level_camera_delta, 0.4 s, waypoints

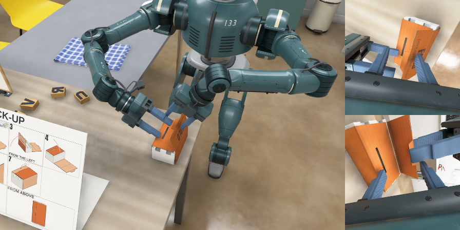R -5 656 595, 84 46 -30, 44 -89 -14, 68. L 35 639 616, -48 87 10, 82 49 -29, 52. Base. Camera 1562, 3 71 70, 100 -4 0

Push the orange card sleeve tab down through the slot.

R500505500501500501501 L486516505506500515499 B500500500
